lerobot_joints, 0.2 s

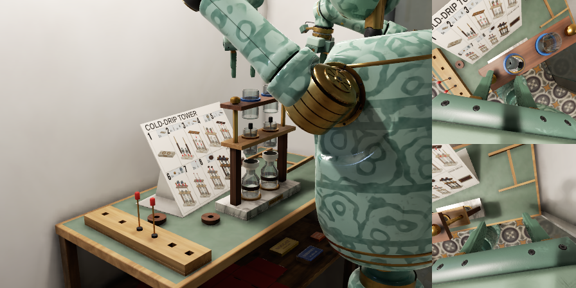R joints 130 76 -96 105 145 -129 76, 443 -424 378, 18 0 -98, -1 -100 0, 71. L joints 141 13 -104 95 146 -83 56, 451 -29 417, 20 -21 -96, -69 -72 1, 42. Torso joints 301. Base. Camera -297 960 564, 63 -73 -27, -76 -65 -2
{"right_j1.pos": 130.1, "right_j2.pos": 75.9, "right_j3.pos": -95.9, "right_j4.pos": 104.9, "right_j5.pos": 145.2, "right_j6.pos": -128.9, "right_j7.pos": 76.4, "right_grip.pos": 65, "left_j1.pos": 140.8, "left_j2.pos": 13.4, "left_j3.pos": -104.2, "left_j4.pos": 95.0, "left_j5.pos": 146.0, "left_j6.pos": -83.5, "left_j7.pos": 56.4, "left_grip.pos": 38, "t1.pos": 300.8, "forward.pos": 0.0, "left.pos": 0.0, "turn_left.pos": 0.0}

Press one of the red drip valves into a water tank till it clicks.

{"right_j1.pos": 130.1, "right_j2.pos": 76.0, "right_j3.pos": -95.9, "right_j4.pos": 104.9, "right_j5.pos": 145.2, "right_j6.pos": -128.9, "right_j7.pos": 76.4, "right_grip.pos": 65, "left_j1.pos": 140.3, "left_j2.pos": 19.8, "left_j3.pos": -107.4, "left_j4.pos": 101.9, "left_j5.pos": 145.9, "left_j6.pos": -84.3, "left_j7.pos": 57.1, "left_grip.pos": 31, "t1.pos": 300.6, "forward.pos": 0.0, "left.pos": 0.1, "turn_left.pos": 0.0}
